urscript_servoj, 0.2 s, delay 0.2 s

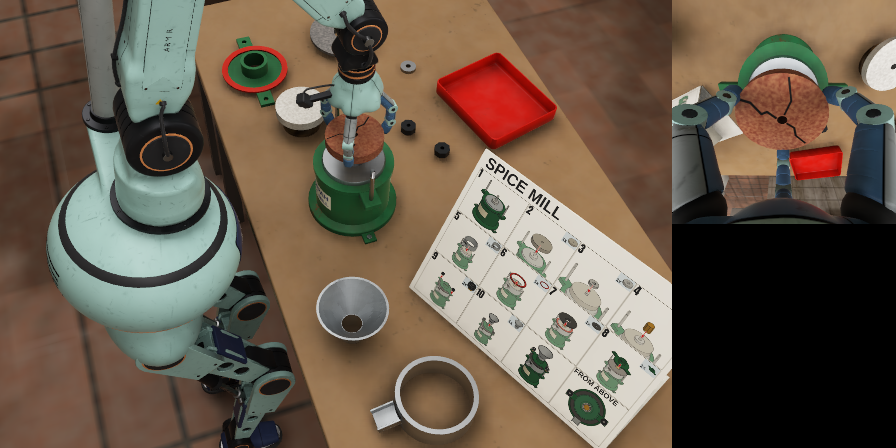R joints 0 0 136 0 36 -60, 297 0 191, 0 0 -100, 50 86 0, 97, tips 0 -59 147, 48 27 147, -49 27 147. Torso joints 269. Base. Camera -63 -894 1275, 20 54 -82, 94 -34 0
servoj([0.0008, -0.0026, 2.3720, 0.0016, 0.6279, -1.0442])
rq_move(81)
set_thumb([0.000, -0.059, 0.147])
set_index([0.048, 0.027, 0.147])
set_middle([-0.049, 0.027, 0.147])
set_torso([0.269])
set_base([0.000, 0.000, 0.0000])

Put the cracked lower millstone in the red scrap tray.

servoj([-0.0443, 0.0476, 2.2109, -0.0086, 0.7407, -0.9921])
rq_move(107)
set_thumb([0.000, -0.039, 0.146])
set_index([0.019, 0.012, 0.141])
set_middle([-0.020, 0.011, 0.141])
set_base([0.000, 0.000, 0.0001])
